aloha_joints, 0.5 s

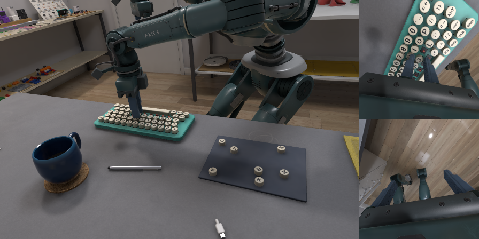R joints 108 46 -88 116 -72 98 -109, 382 -166 186, 0 0 -100, 0 -100 0, 110. L joints 98 29 -107 81 99 -78 19, 535 153 41, 0 -1 -100, -51 -86 1, 22. Torso joints 251. Base. Camera 648 794 385, -30 -80 -52, -91 41 -10
[1.704, 0.515, -1.867, 1.407, 1.731, -1.357, 0.328, 0.20, 1.877, 0.811, -1.529, 2.021, -1.263, 1.713, -1.903, 1.00, 0.251, 0.000, 0.000, 0.000]

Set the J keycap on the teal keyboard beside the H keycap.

[1.707, 0.516, -1.864, 1.408, 1.734, -1.362, 0.328, 0.20, 1.878, 0.811, -1.529, 2.022, -1.263, 1.713, -1.903, 1.00, 0.251, 0.000, 0.000, 0.000]
